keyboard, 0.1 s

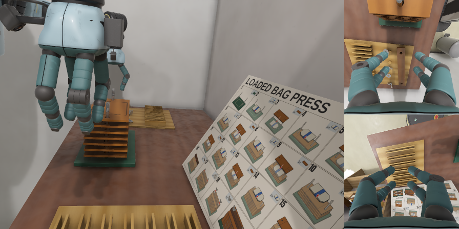R -112 103 314, 0 100 0, 1 0 100, 25, tips 19 -21 130, 19 21 131, -19 21 131, -19 -21 131. L -205 174 932, 0 100 0, -98 0 -20, 53, tips 19 34 131, 19 -35 131, -19 -36 131, -19 35 131. Base. Camera 333, 3 27 96, 100 -10 0

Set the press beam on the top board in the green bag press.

L> a4 f12 w20 x7
